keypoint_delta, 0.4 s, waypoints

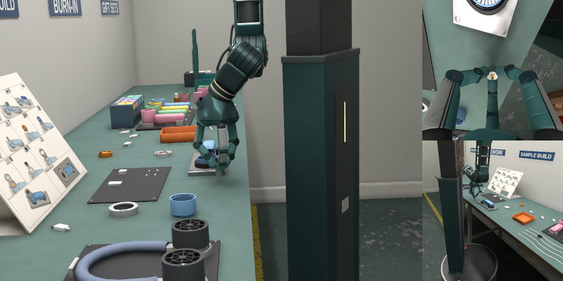R 1 332 1266, 0 100 0, 95 0 -32, 13, tips 0 -15 151, 12 7 152, -13 7 151. Base. Camera 379, -1 21 98, 100 5 0

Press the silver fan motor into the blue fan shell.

R478472581483500515516500485t500531478i461477462m538478464 B500500500
